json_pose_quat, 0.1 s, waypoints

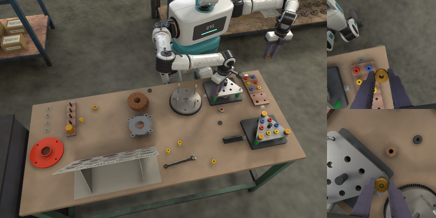R 403 -72 105, -1 0 -100, 32 -95 0, 29. L 360 300 174, 0 0 -100, 31 95 0, 29. Base. Camera 980 -695 1157, -48 24 -84, 44 90 0
{"right": {"position": [0.403, -0.072, 0.105], "rotation": [0.002, -0.986, -0.164, 0.003], "gripper": 0.029}, "left": {"position": [0.360, 0.300, 0.174], "rotation": [0.000, 0.159, 0.987, 0.000], "gripper": 0.029}, "base": [0.000, 0.000, 0.000]}

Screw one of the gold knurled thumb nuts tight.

{"right": {"rotation": [0.002, -0.998, 0.062, 0.003], "gripper": 0.000}, "left": {"position": [0.359, 0.301, 0.175], "rotation": [0.001, 0.159, 0.987, 0.000], "gripper": 0.000}, "base": [0.000, 0.000, -0.001]}
